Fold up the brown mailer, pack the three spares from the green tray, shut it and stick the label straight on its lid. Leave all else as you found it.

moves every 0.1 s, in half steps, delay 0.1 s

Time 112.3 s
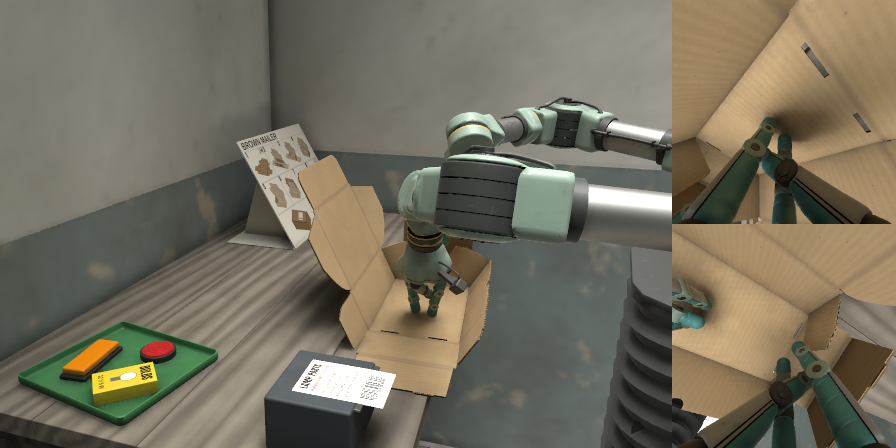C517 R548593515475596512529495596030t500534630i513512656m485508656e623535545 L541613481506595529451528418029t500467630i513488656m485492655e541539395

R536444523480526504500 Li513505501
R545466528472532504500 Li515504501
R549476532470538506500
R549478532468538507500
R549478530468538507500
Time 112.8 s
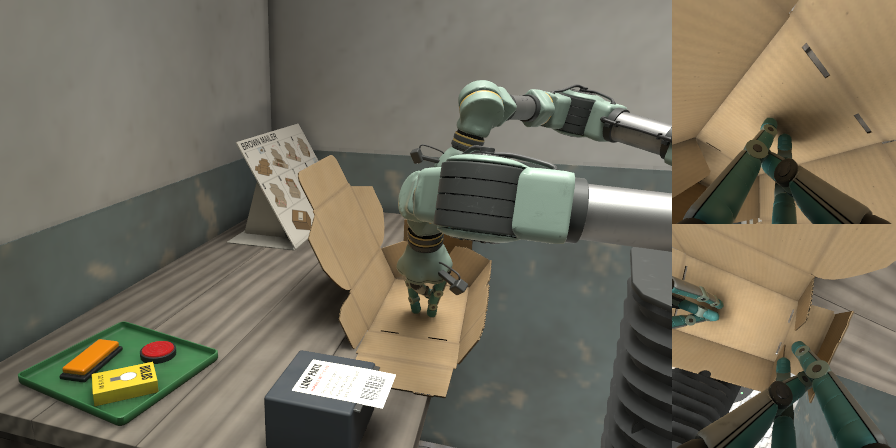C517 R555581519474596504544509589030t500534630i513512656m485508656e632531551 L541613481506595529451528418029t500467630i512488655m485492655e541539395

R548478528468538505500 Li516503501
R548478528470536504500 Li516503501
R548478528470536504500 Li516503501
R547480528470536506500 Li516502500
R536484521478528504500 Li517502500
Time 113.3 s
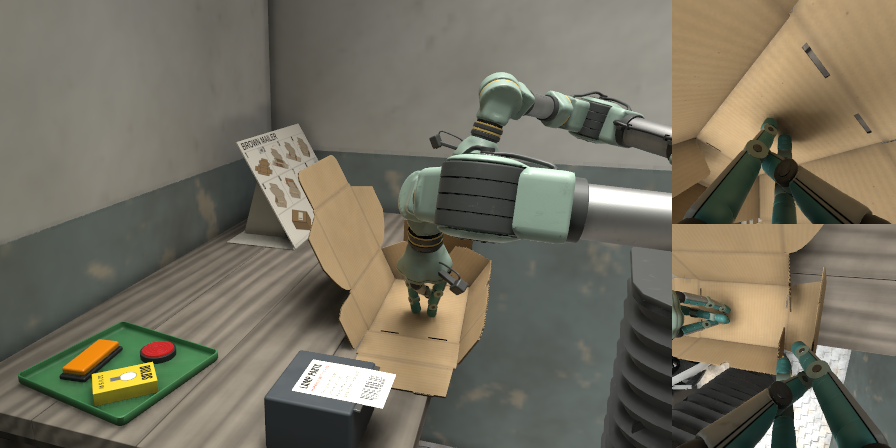C517 R565577525469595491565528570030t500534630i513512656m485508656e646535558 L541613481506596529451528418029t500467630i512488655m485492655e541539395

R519490512486516503500 Li517502500
Li518502500
Li516502501
Li515503502
Li513504503
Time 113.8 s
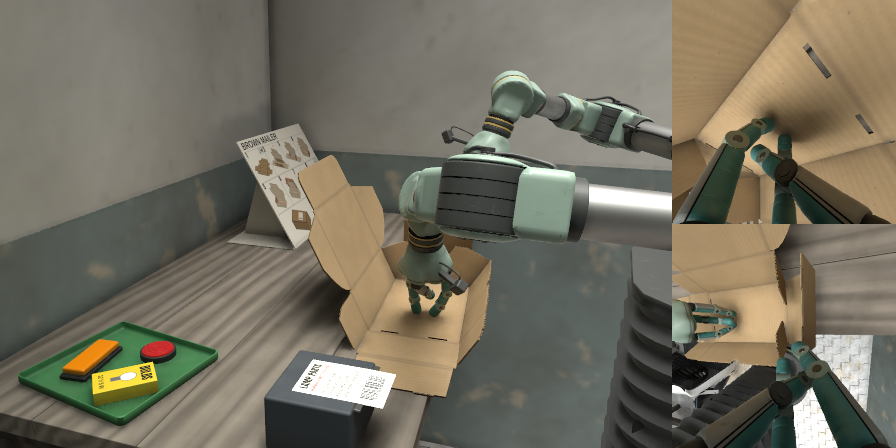C517 R569575528465592485572537559030t500534630i513512656m485508656e653538561 L541613481506596529450528418031t500467630i515487652m485492655e541539396

Li512504504
hold
Rt500487510i508504501m493504501
Rt500457524i526513501m475515501 Li513504504
Rt500426525i545522496m462522498
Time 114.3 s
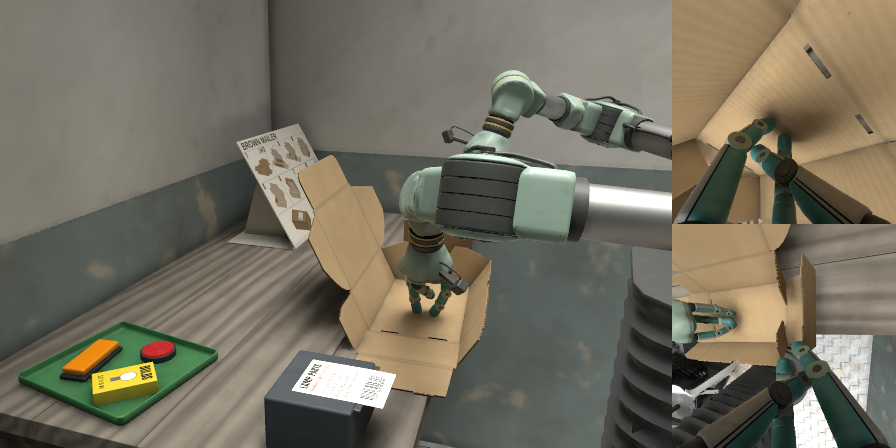C517 R570575528465592485572537559030t500532632i513513656m484509656e653538561 L541613481506596529450528418030t500467630i514487653m485492655e541539396

Rt500405510i545522494m456526493 Li513504503
Rt500424495i538519490m467520491 Li515502503
Rm476514491 Li514503502
Rt500481493 Li513504502
hold
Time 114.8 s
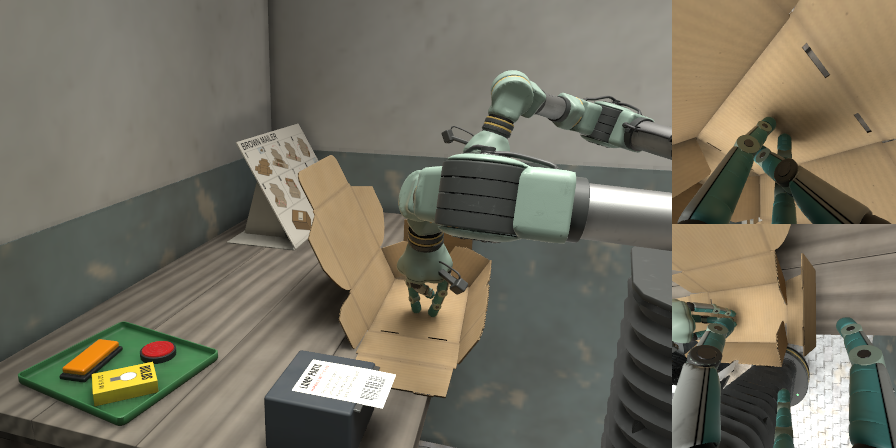C517 R569575528465593485572537559135t500425649i566539649m436537650e653538561 L541613481506596529450528418030t500467630i513488655m485492655e541539395

R504502502500502500500t500501499i499499499m501500499
R530518518490518501500t500512500i491494500m510495500
R561538537478536502500t500514500m510494500 Li512504502
R591560559464554503500t500511499i491495499m509495499
R606572569458560503500t500506499i492495499m507495499
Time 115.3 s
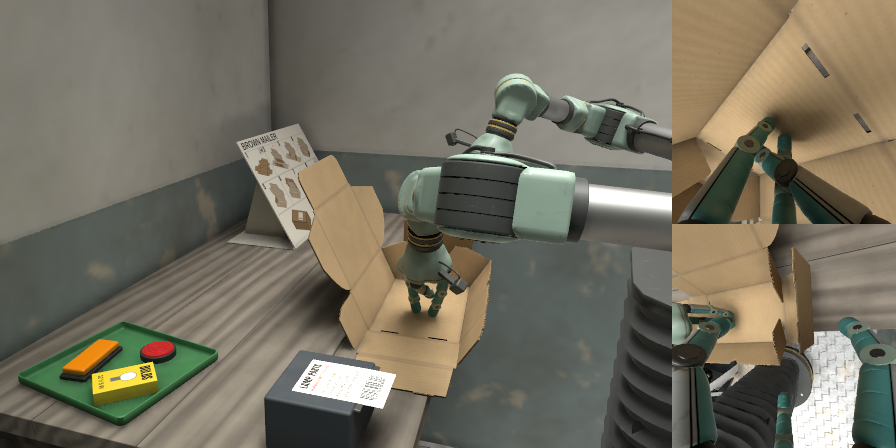C517 R573577530464592484576539552128t500429647i563536648m438536647e658540563 L541613480506595529450528418030t500467630i513487656m485492655e541539395

R608590565460556503500t500504500i498499500m503498500 Li513503502
R596602550468546501500t500503500i497498500m503498500 Li514503502
R563594531478530500500t500499501i493496501m508496501
R523570516t500498500i499499500m502499500 Li515502502
R485538507t500501500i497498500m504498500 Li514502502
